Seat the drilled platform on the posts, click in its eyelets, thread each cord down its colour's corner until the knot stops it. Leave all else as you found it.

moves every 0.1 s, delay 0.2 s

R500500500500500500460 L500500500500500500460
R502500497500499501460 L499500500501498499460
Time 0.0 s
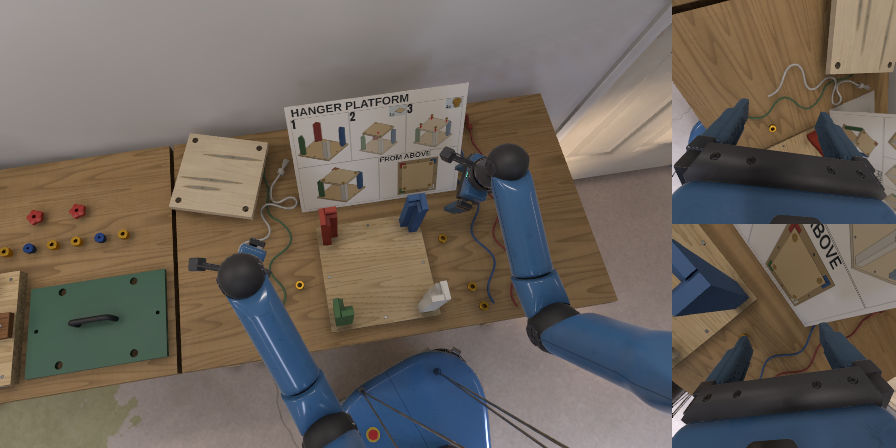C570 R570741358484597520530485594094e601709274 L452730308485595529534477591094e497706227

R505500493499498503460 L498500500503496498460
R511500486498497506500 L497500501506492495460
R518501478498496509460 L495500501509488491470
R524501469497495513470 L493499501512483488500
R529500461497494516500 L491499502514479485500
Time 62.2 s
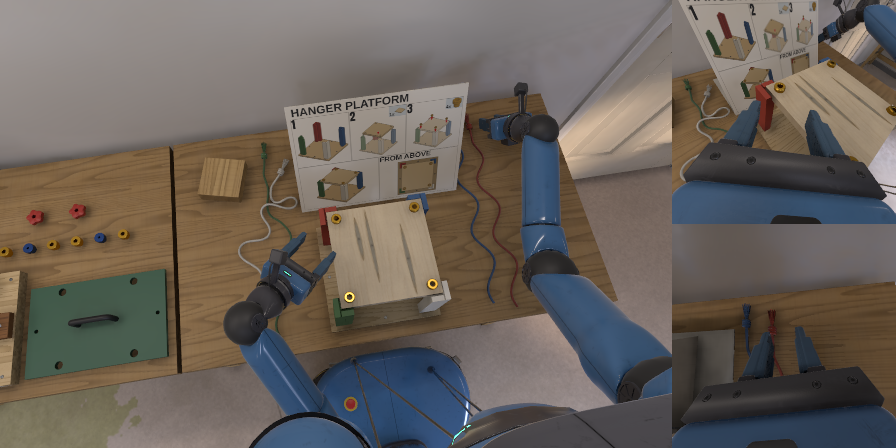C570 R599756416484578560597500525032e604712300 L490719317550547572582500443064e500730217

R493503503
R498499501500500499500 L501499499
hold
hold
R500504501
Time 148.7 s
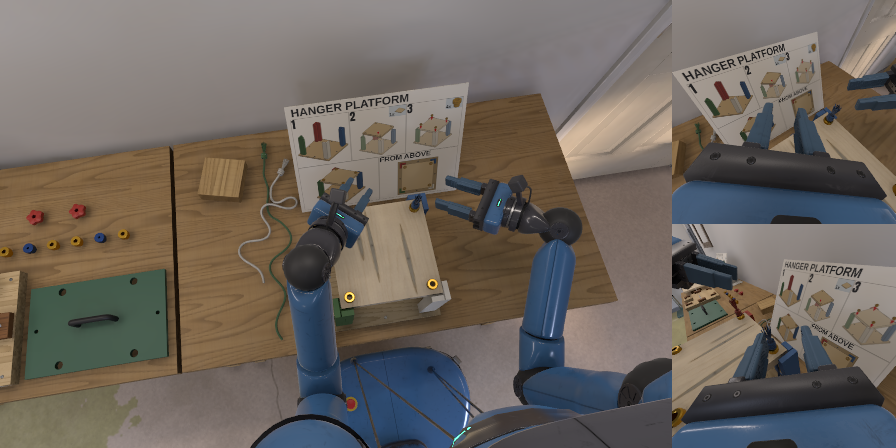C570 R555710347415529544546499589054e600731250 L508698343538543581586514452032e492730241

R510484527495508493500 L454497531501492502500
R506490516497506496500 L452508529498492502500
R503495507 L451517528495492502500
R501498501 L451522528494493501500
L451525528493493500500
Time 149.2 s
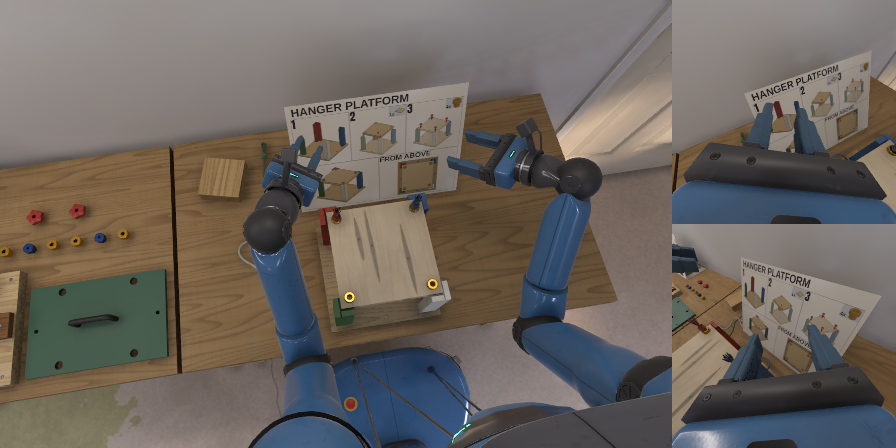C570 R562701365429547552559500581064e601726274 L483693362523540588591522466032e485726256

L451525528492494500500
L452525528492494499500
L452526528491495499500
L452526527490496498500
L453526526489496497500
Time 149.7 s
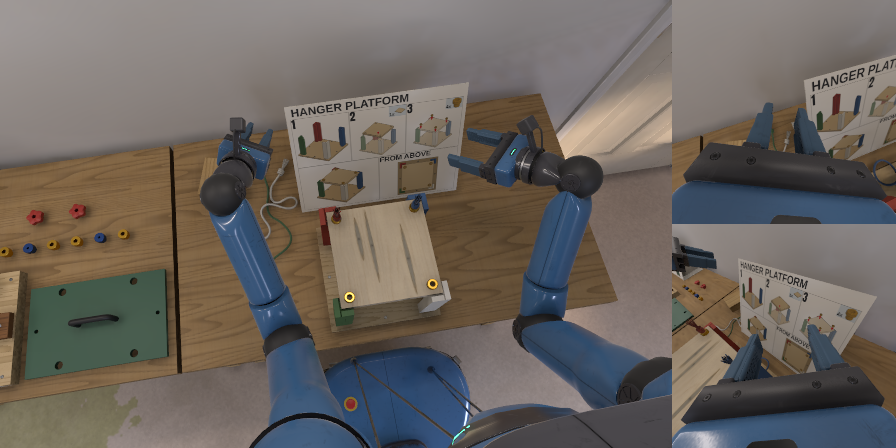C570 R563700365429547553560500580064e601726274 L456706379513552584595518474032e475719268

L461527522489497497500
L471528517490498497500
L489531509491500498500
L507535502492502499500
L525540495494505500500
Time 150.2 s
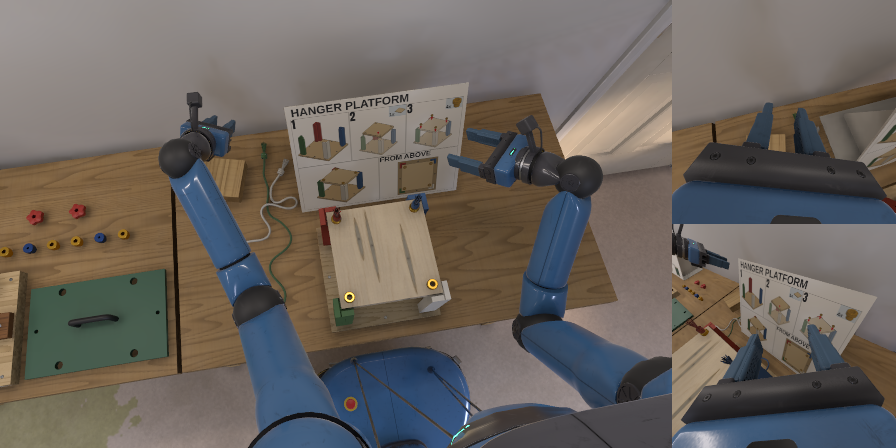C570 R562700365429547553560500580064e601726274 L433721392512567573597508477032e462705282

L536543490496506500500
L541544488496507500500
L540542487495508499500
L535538488495507499500
L529531490496505500500
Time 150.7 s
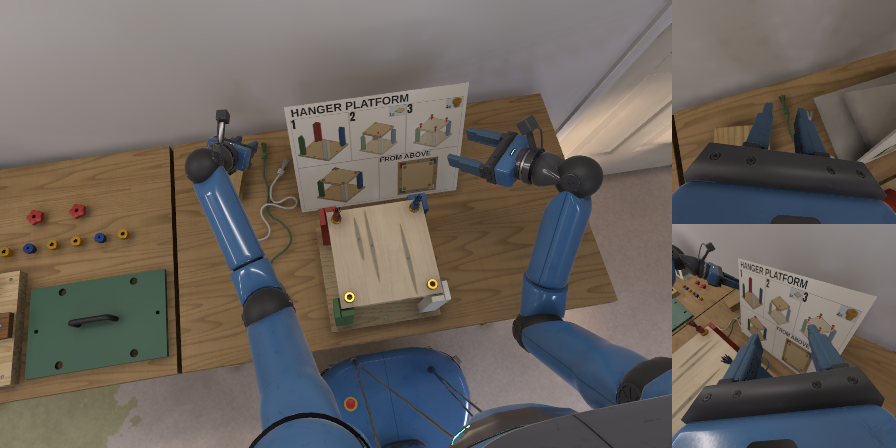C570 R563700365429547553560500580064e601726274 L444740390518574565595504469032e468709280

L520522493497504500500
L513513496498503499500
L506506497
hold
hold
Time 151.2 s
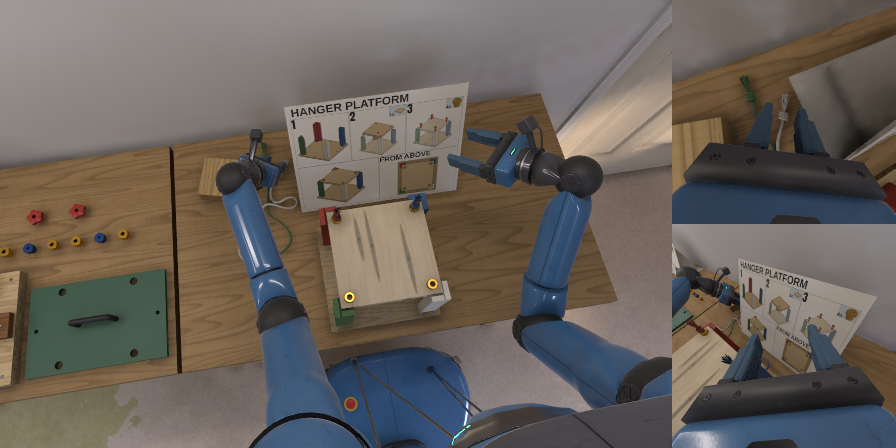C570 R563700365429547553560500580064e601726274 L460758385526579556591500458032e474713277

L500499500
hold
L501503501
L501507503
L501513504
L502517505
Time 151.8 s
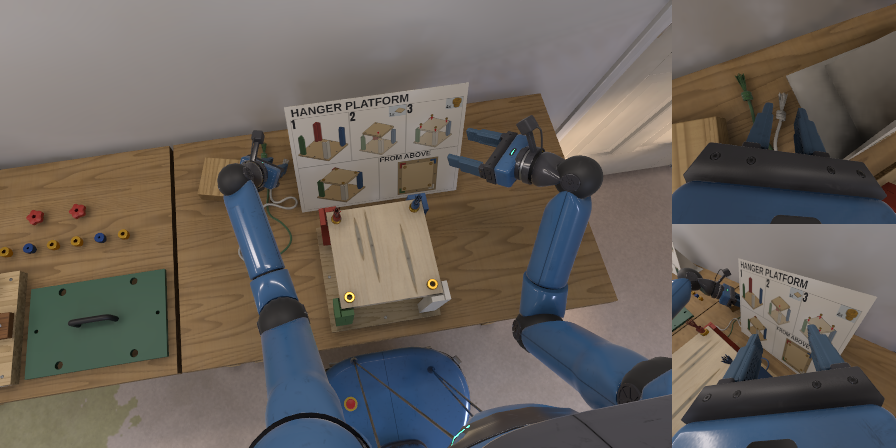C570 R563700365429547553560500580064e601726274 L461759385526579556591500458032e474713277

L503518505
L502515505
L502511503
L502507501
hold
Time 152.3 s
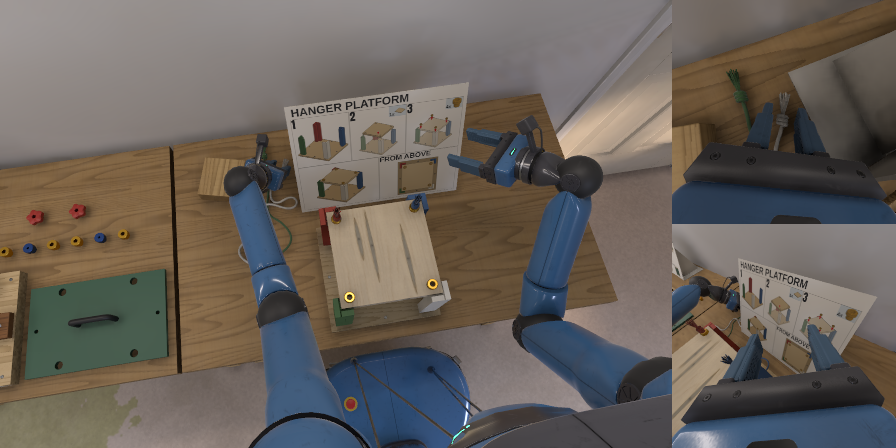C570 R563700365429547553560500580064e601726274 L461768387526579556591500458032e474711280

hold
L499499500500500501480
hold
hold
hold
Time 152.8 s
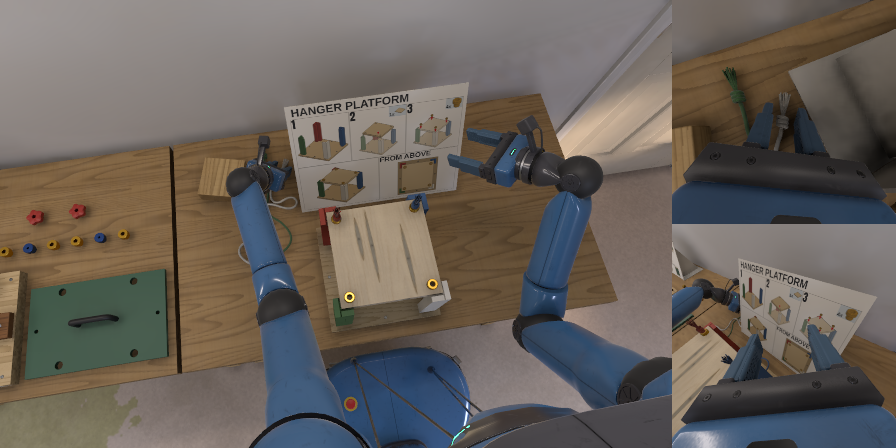C570 R563700365429547553560500580064e601726274 L462770388526579556591500458032e474711281

L500500500
hold
hold
hold
L499497499501500500496
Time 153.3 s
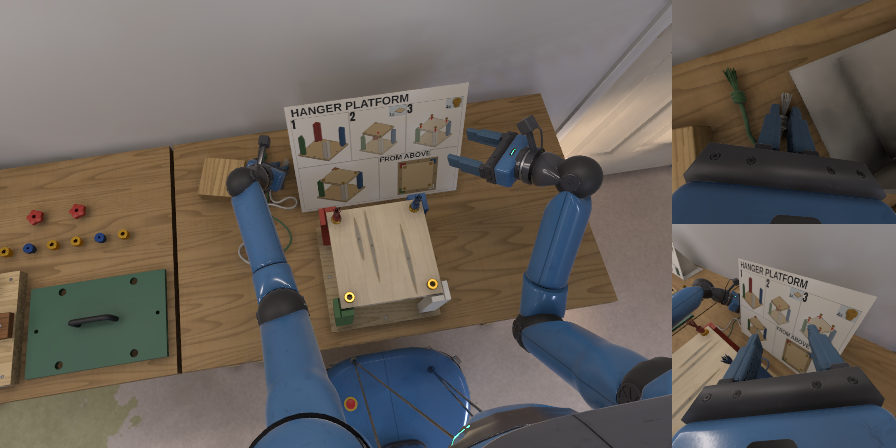C570 R563700365429547553560500580064e601726274 L462770388525579556591501458015e474711281

L497494497502499500500
L495490495503498500500
L493485492505497499500
L492476490507496499500
L491467488509496498500
L492456486510496497500
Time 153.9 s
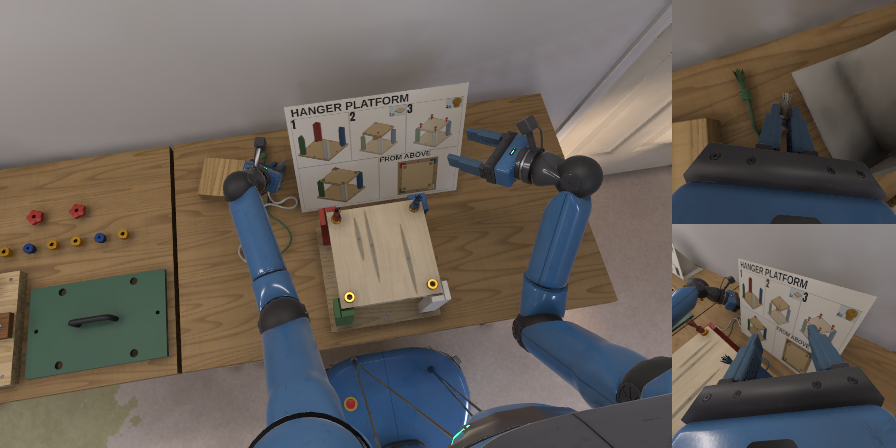C570 R563700365429547553560500580064e601726274 L460765386524576561592502461014e474714276

L493448484511495496500
L495441484511496495500
L497436484510497494500
L498433484509497494500
L500432483509498494500
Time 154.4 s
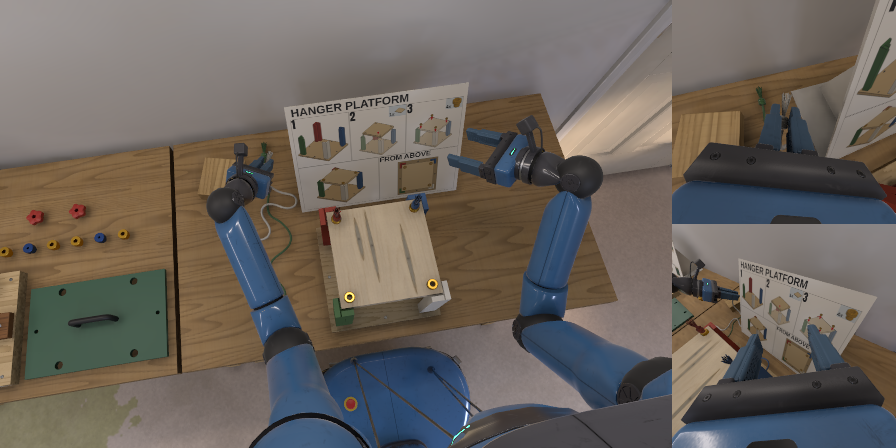C570 R563700365429547553560500580064e601726274 L455740378522561576595503470014e476722263

L500431483509500495500
L499431484509500495500
L499432484509500496500
L499434484508501497500
L500439484507501498500
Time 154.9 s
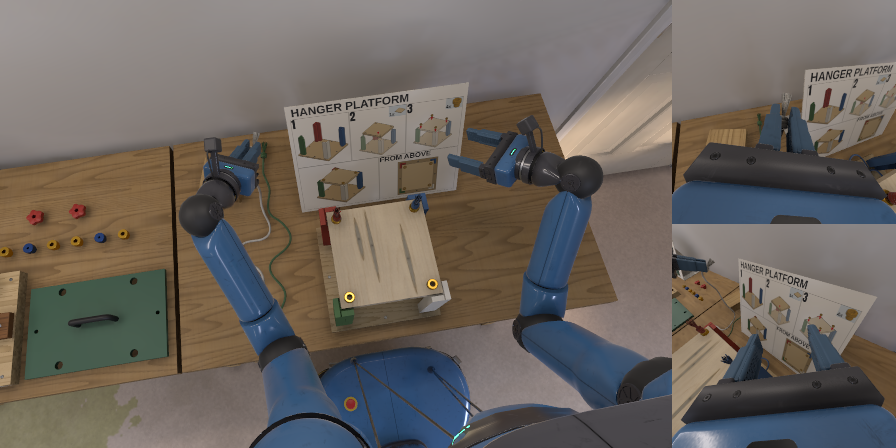C570 R563700365429547553560500580064e601726274 L455706369525547585596499473014e473722261

L500447485506501499500
L501457488505501500500
L501467491503501501500
L501477493502501500500
L500486496
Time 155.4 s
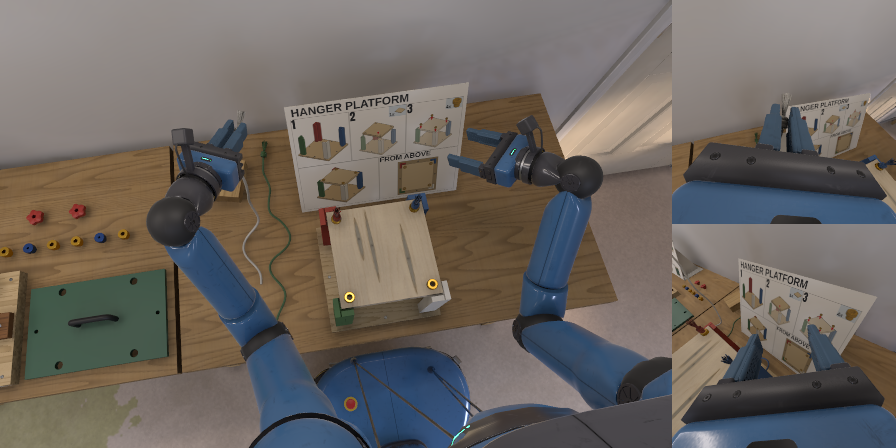C570 R563700365429547553560500580064e601726274 L455671359527533590596499472014e465716268

L500493498501500500500
hold
L500500500
hold
hold
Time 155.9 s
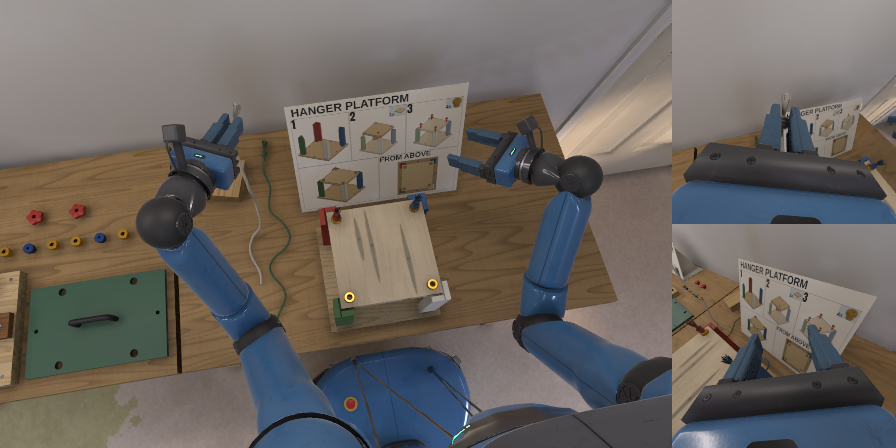C570 R563700365429547553560500580064e601726274 L455664357528531591596500471014e463714270

B499500500
B491502500
B477504500
B464507499
B454509499
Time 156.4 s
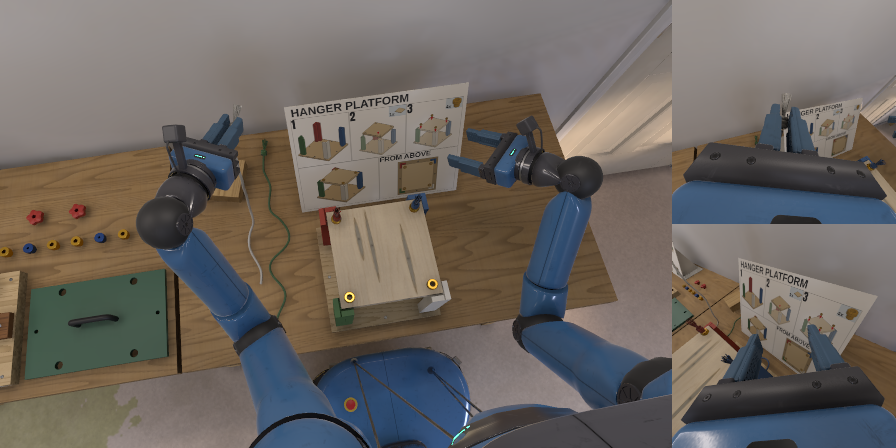C570 R563700365429547553560500580064e601726273 L455664357528531591596500471014e463714268

B446510499
B442511499
B443511499
B447510499
B454509500
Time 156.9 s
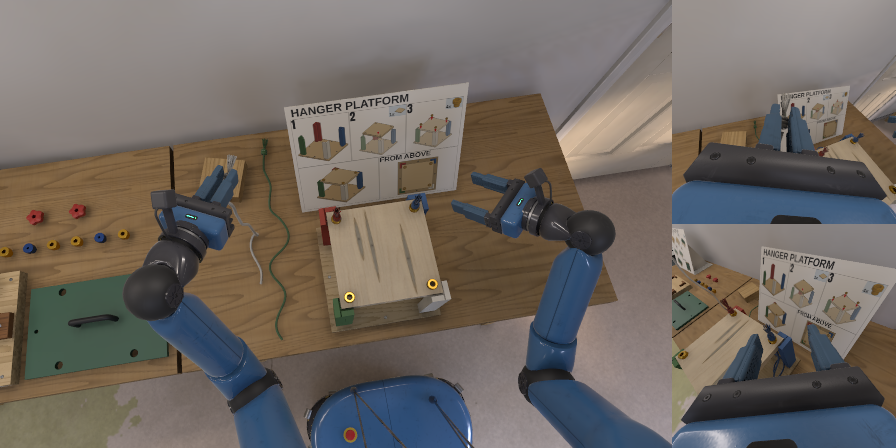C570 R562700336429547553560500580064e601726246 L454664329528531591596500471014e462714242

B464507500
B476505499
hold
R500502505
hold
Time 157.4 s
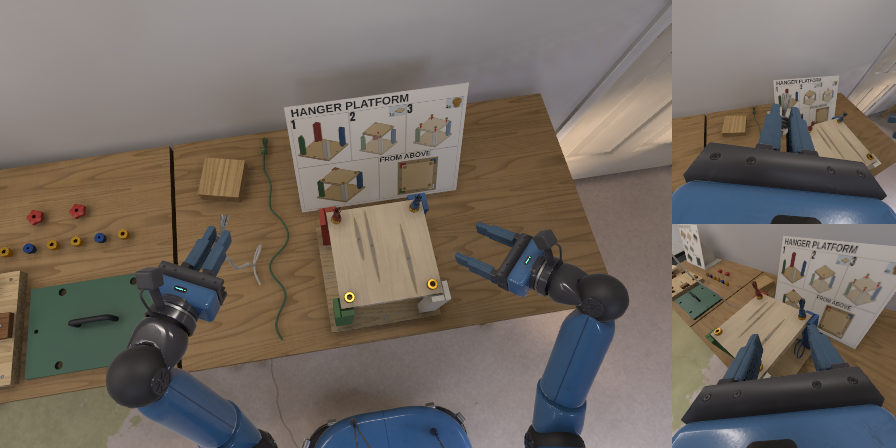C570 R562700313430547553560500580064e600726222 L454664306528531591596500470014e461714219

hold
hold
hold
hold
hold
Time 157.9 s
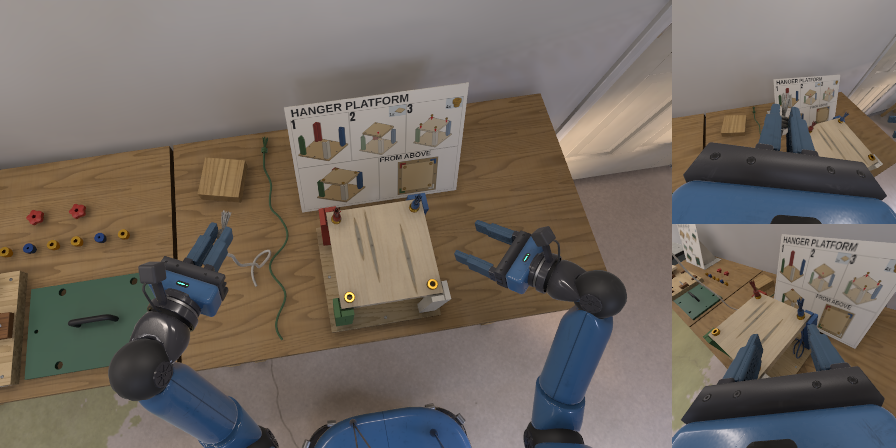C570 R562701314430547553560500580064e600726222 L454665307528532591595500470014e461714219

hold
hold
hold
hold
hold
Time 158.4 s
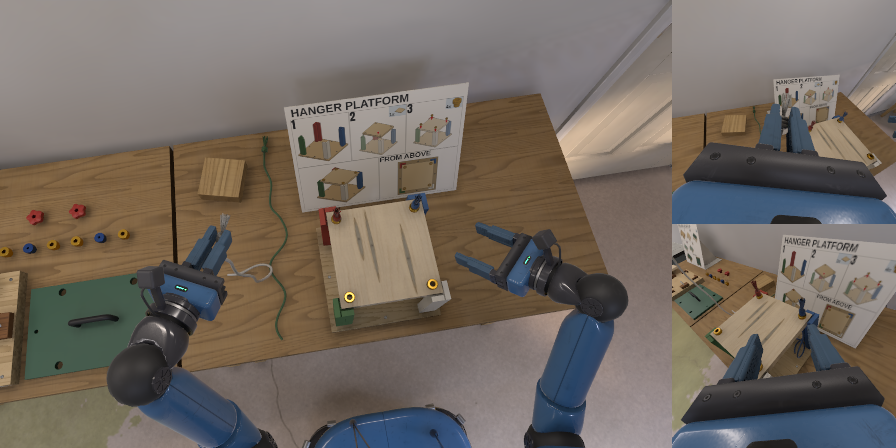C570 R562700313430547553560500580064e600726222 L454664307528531591596500470014e461714219

hold
hold
hold
hold
hold
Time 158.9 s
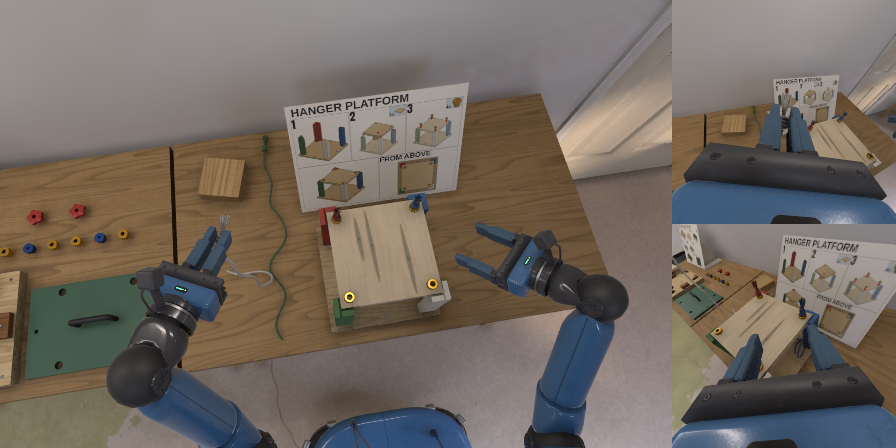C570 R562700313430547553560500580064e600726222 L454664306528531591596500470014e461714219

hold
hold
hold
hold
hold
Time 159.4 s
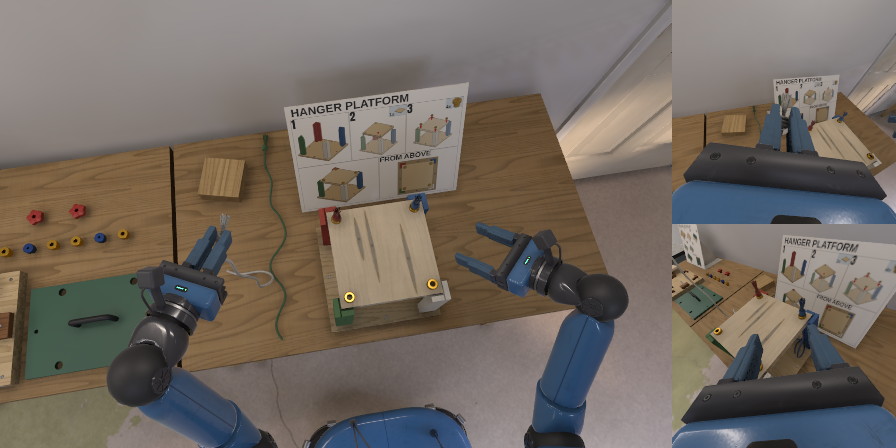C570 R562700313430547553560500580064e600726222 L454664306528531591595500470014e461714219

hold
hold
hold
hold
hold
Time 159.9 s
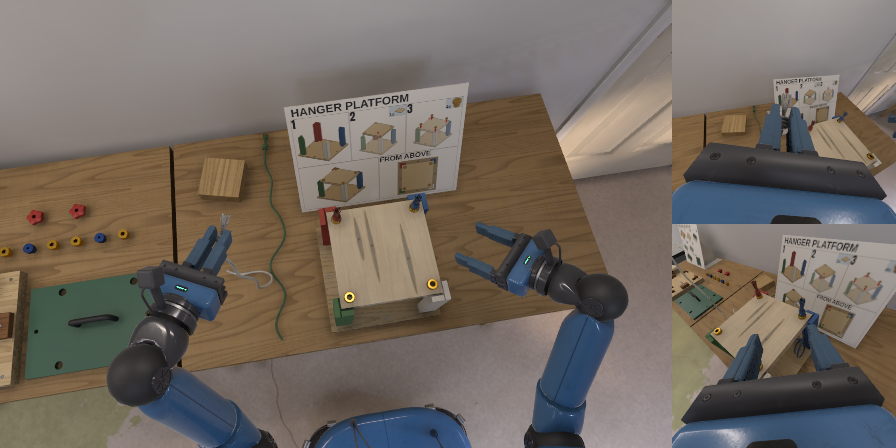C570 R562700313430547553560500580064e600726222 L454664306528531591595500470014e461714219

hold
R500505500 L500496500501500500500
R500511501 L501492500502501500500
R500519502 L502487501503501500500
R501526502 L502482503504502500500
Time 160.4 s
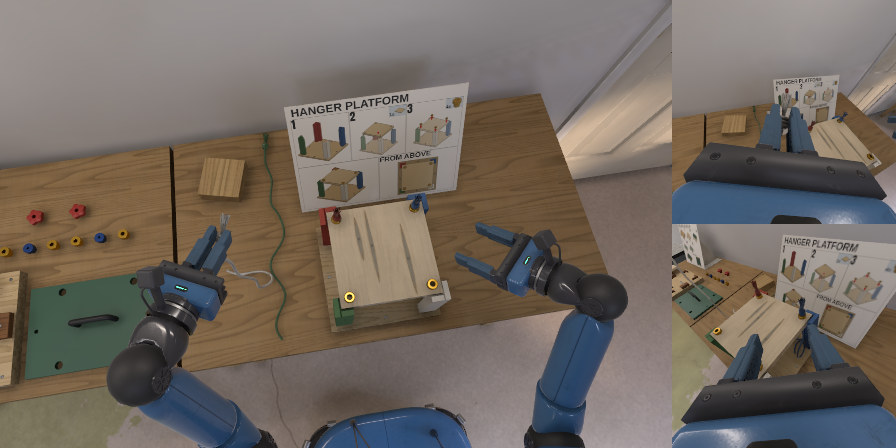C570 R562700313430547553560500580064e600726222 L454664306528531591595500470014e461714219

R501530502 L503475504505503500500
R501529502 L503469504507503500500
R501522501 L504462505508504500500
R501514500 L505456506509505499500
R500507500 L506450506509506499500
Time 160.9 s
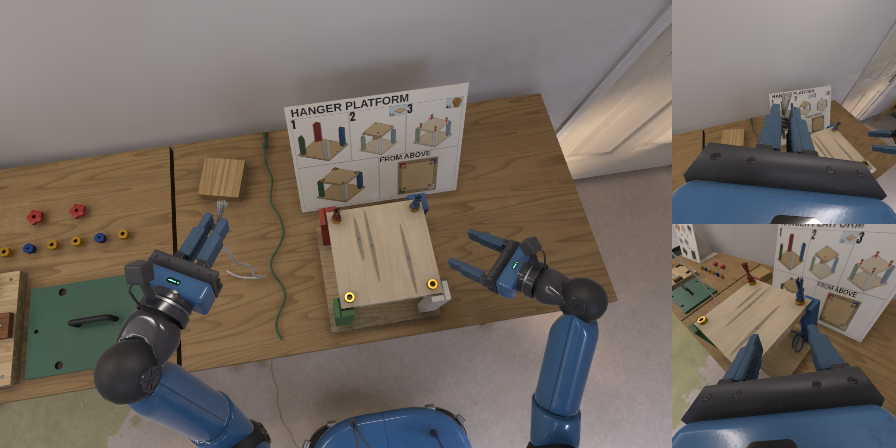C570 R562714314429547553560500580064e599728215 L455654308532524592594502467014e458709224

L507446506509507499500
L510441505510508499500
L514439503511508499500
L518440502510508499500
L522443500510508499500
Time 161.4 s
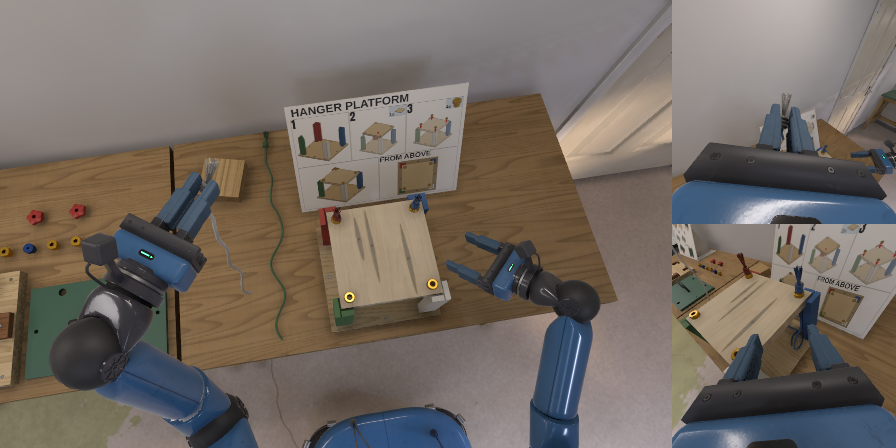C570 R562719315429547553560500580064e599729213 L458627311542508590590507457014e450694235

L527448500509507500500
L530454500507506500500
L533460501507505500500
L536467502506504501500
L538474503505503501500
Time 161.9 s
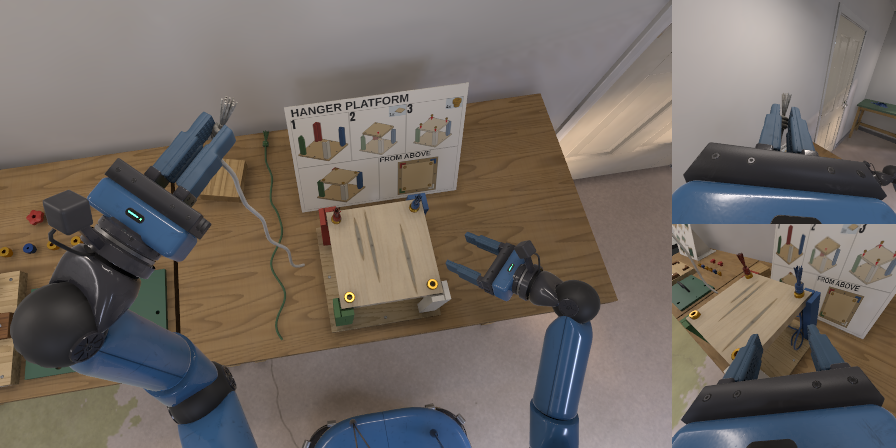C570 R562719315430547553560500580064e599729213 L472593312557491582582516445014e449676247

L540480504505502501500
L543486504504501501500
L544491504504500501500
L545495504503499501500
L545497503502499501500
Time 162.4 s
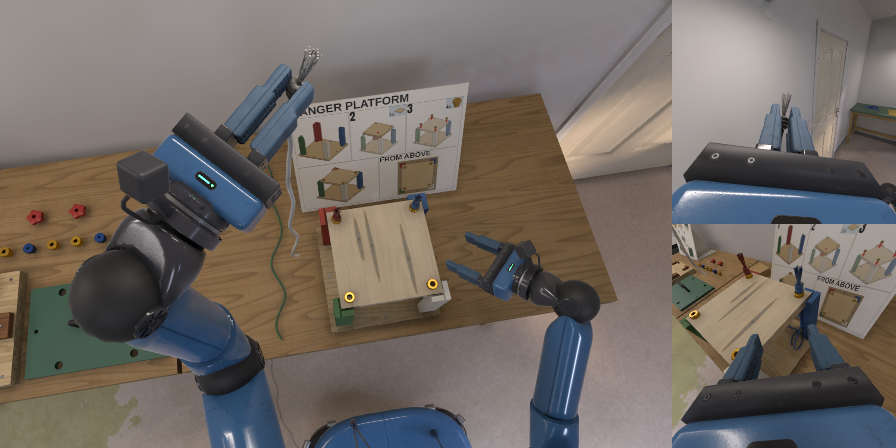C570 R562719315430547553560500580064e599729213 L494580314561485578579523443014e462668257

L544498503502499501500
L541498503502498500500
L537499503501498500500
L534499502
L530499501500499500500
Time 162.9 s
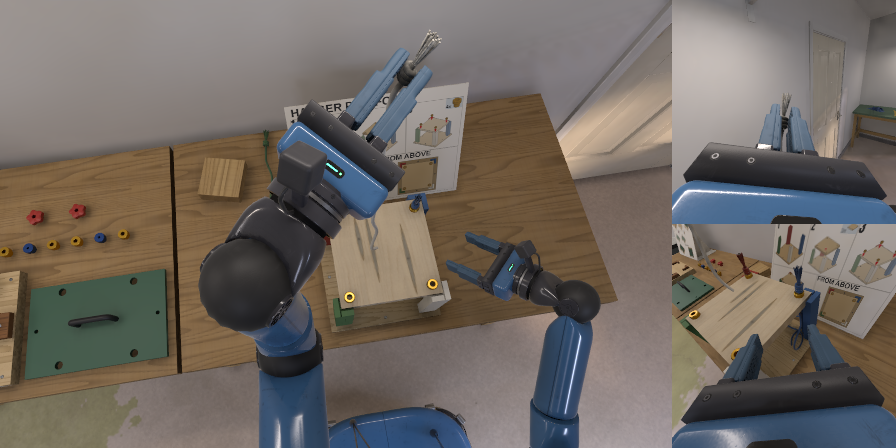C570 R562719315430547553560500580064e599729213 L519578316559482578580527446014e484668262

L526500501500498500500
L522500501
L519500501499499500500
L515500500
L512500500
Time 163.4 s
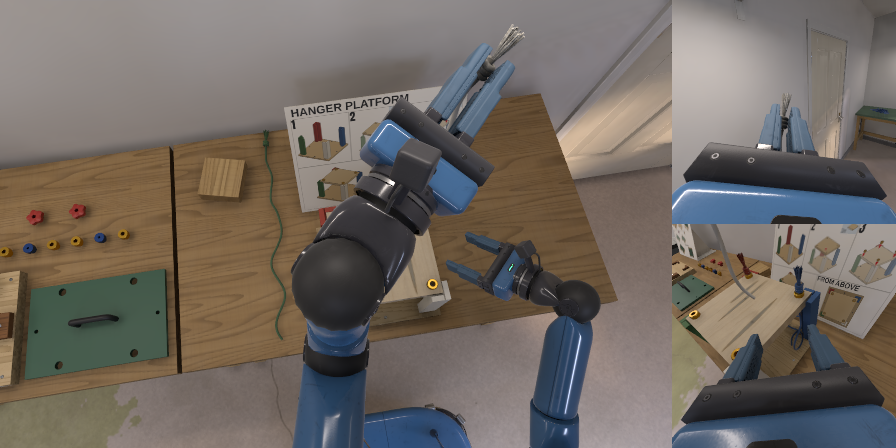C570 R562719315430547553560500580064e599729213 L535578317557482580581527448014e500668261

L507504500
L503509500
L501514500500499500500
L501516500
L501513500
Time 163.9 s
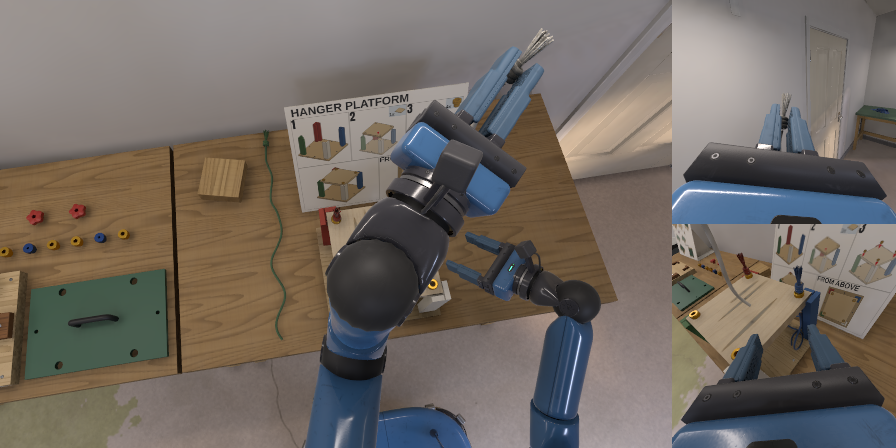C570 R562719315430547553560500580064e599729213 L541580317557483580581526448014e506670260

L501509499
L501506499
L500505500
L500503500
L500502500
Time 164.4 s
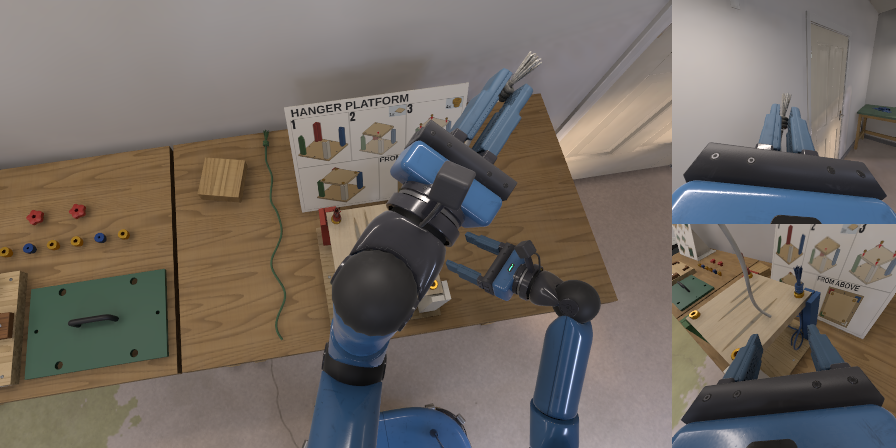C570 R562719315430547553560500580064e599729213 L541586317556483581582526449014e506676258

hold
hold
hold
hold
hold
